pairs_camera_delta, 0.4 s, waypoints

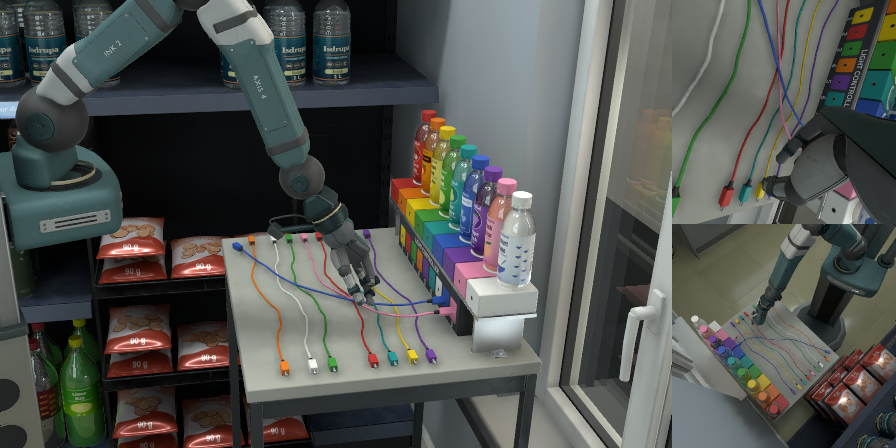R 49 127 1414, 29 91 -28, 51 10 86, 10, tips 16 29 125, 15 65 125, 6 44 74. Base. Camera 752, 1 -92 -39

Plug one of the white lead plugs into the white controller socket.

position x=-44 y=+20 z=-41 rotation rx=+11.3 ry=+24.6 rz=+3.8 thumb thumb_x=+0 thumb_y=+0 thumb_z=+0 index index_x=+0 index_y=+0 index_z=+0 middle middle_x=+0 middle_y=+0 middle_z=+0 | base forward=+0 left=+0 turn_left=+0.0
